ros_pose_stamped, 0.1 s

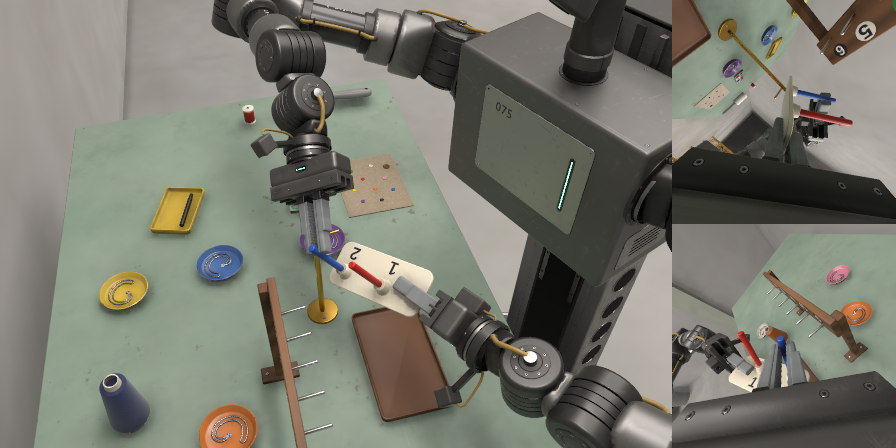R 498 -36 1077, 39 75 -54, 64 -64 -44, 9. L 422 65 1032, 12 -99 -11, 53 -3 85, 4. Base. Camera 775 483 1713, -36 -60 -71, -83 55 -5
right_pose: {position: {x: 0.4978, y: -0.0362, z: 1.0769}, orientation: {x: -0.843, y: -0.240, z: -0.330, w: 0.352}}
right_gripper: {position: 0.0087}
left_pose: {position: {x: 0.4221, y: 0.0648, z: 1.0319}, orientation: {x: 0.703, y: 0.247, z: -0.143, w: 0.651}}
left_gripper: {position: 0.0044}
base: {forward: 0.0000, left: 0.0000, turn_left: 0.000}

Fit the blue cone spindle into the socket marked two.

right_pose: {position: {x: 0.4975, y: -0.0372, z: 1.0753}, orientation: {x: -0.844, y: -0.236, z: -0.328, w: 0.353}}
right_gripper: {position: 0.0239}
left_pose: {position: {x: 0.4211, y: 0.0645, z: 1.0312}, orientation: {x: 0.706, y: 0.246, z: -0.146, w: 0.648}}
left_gripper: {position: 0.0002}
